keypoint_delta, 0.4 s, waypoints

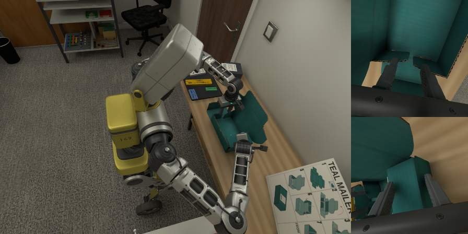R 413 841 471, 40 70 58, 23 54 -81, 54. L 344 845 665, 5 100 0, -96 5 -26, 41. Base. Camera 919, 6 81 59, 100 -7 0

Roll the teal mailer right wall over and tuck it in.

R487507526524535456525495453 L500513502492499499501501501 B500500500
